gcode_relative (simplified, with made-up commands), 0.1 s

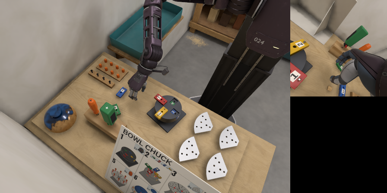R 460 -355 131, 0 0 -100, 99 -13 0, 40, tips 12 13 104, 20 66 105, 5 65 105, -8 34 55, -18 33 50. Base. Camera 820 -94 854, -43 -27 -86, -56 83 2

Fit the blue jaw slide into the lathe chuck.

G91 G1 X0.2 Y-5.9 Z-1.4 A0.0 B0.0 C-4.0 S40.4
